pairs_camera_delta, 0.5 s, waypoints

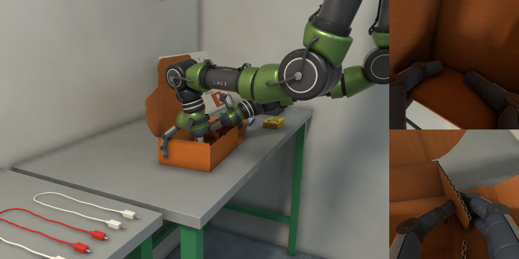R 44 6 1241, -73 42 54, 47 -26 84, 0, tips 0 -5 143, 12 7 147, -12 11 148. L -46 76 1023, -36 86 37, 90 43 -11, 36, tips 0 24 143, 12 -24 145, -12 -34 146. Base. Camera 387, -1 -96 -28

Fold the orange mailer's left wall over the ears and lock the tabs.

R: position x=+6 y=+20 z=+4 rotation rx=-1.2 ry=+0.2 rz=+1.6 thumb thumb_x=+0 thumb_y=+17 thumb_z=-9 index index_x=+0 index_y=-15 index_z=-7 middle middle_x=+0 middle_y=-18 middle_z=-8 | L: position x=-8 y=-6 z=+2 rotation rx=+7.5 ry=-4.6 rz=+13.1 grip=-10 thumb thumb_x=+0 thumb_y=-2 thumb_z=+0 index index_x=+0 index_y=+1 index_z=+1 middle middle_x=+0 middle_y=+11 middle_z=-2 | base forward=+0 left=+0 turn_left=+0.0
